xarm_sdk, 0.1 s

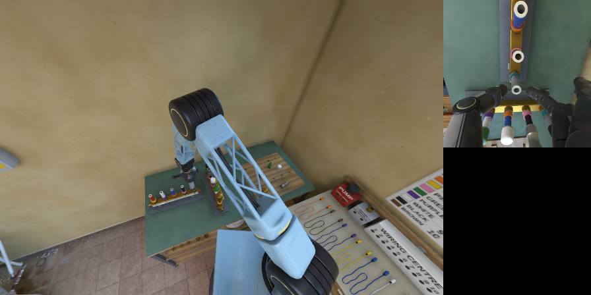R 532 445 182, 7 2 -100, 93 37 7, 36, tips 0 -31 176, 30 113 166, 0 28 178, -30 113 167. Base. Head 3 47. Camera 20 208 1104, 68 4 -73, 5 -100 0
arm.set_servo_cartesian([531.8, 445.1, 182.0, 175.9, 0.3, 111.7])
arm.set_gripper_position(202)
arm.move_thumb(0.0, -31.1, 175.6)
arm.move_index(30.3, 113.3, 165.7)
arm.move_middle(0.0, 28.4, 177.9)
arm.move_ring(-30.3, 112.9, 166.5)
base.move(0.0, 0.0, 0.0)
head.move(3.1, 47.0)

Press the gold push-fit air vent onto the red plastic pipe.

arm.set_servo_cartesian([532.0, 443.6, 205.4, 175.9, 0.3, 111.7])
arm.set_gripper_position(304)
arm.move_thumb(0.0, -42.0, 175.6)
arm.move_index(30.3, 123.0, 158.4)
arm.move_middle(0.0, 38.6, 177.9)
arm.move_ring(-30.3, 123.5, 158.2)
